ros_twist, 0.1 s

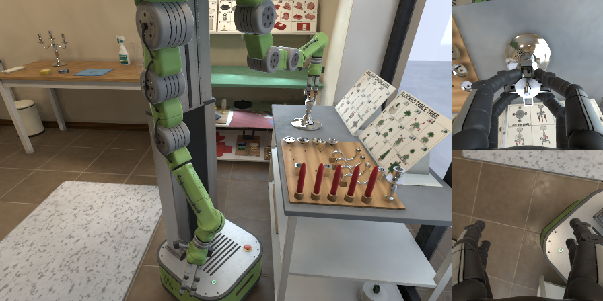R 170 -289 503, -20 -34 -92, -75 66 -8, 126, tips 18 -74 147, 18 74 147, -18 74 147, -18 -74 147. L 96 742 926, 0 0 -100, -45 89 0, 18, tips 20 17 147, 18 -17 147, -18 -18 147, -18 17 147. Base. Camera 701 -674 1379, -57 66 -49, 76 65 -1

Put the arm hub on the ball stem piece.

right_twist: {linear: {x: 0.000, y: 0.000, z: 0.000}, angular: {x: 0.00, y: 0.00, z: 0.00}}
right_gripper: {position: 0.126}
right_thumb: {thumb_x: 0.000, thumb_y: 0.000, thumb_z: 0.000}
right_index: {index_x: 0.000, index_y: 0.000, index_z: 0.000}
right_middle: {middle_x: 0.000, middle_y: 0.000, middle_z: 0.000}
right_ring: {ring_x: 0.000, ring_y: 0.000, ring_z: 0.000}
left_twist: {linear: {x: 0.000, y: 0.000, z: 0.000}, angular: {x: 0.00, y: 0.00, z: 0.00}}
left_gripper: {position: 0.042}
left_thumb: {thumb_x: -0.001, thumb_y: 0.016, thumb_z: 0.001}
left_index: {index_x: 0.000, index_y: -0.020, index_z: 0.000}
left_middle: {middle_x: 0.000, middle_y: -0.021, middle_z: -0.004}
left_ring: {ring_x: 0.000, ring_y: 0.019, ring_z: 0.001}
cmd_vel: {linear: {x: 0.000, y: 0.000}, angular: {z: 0.00}}
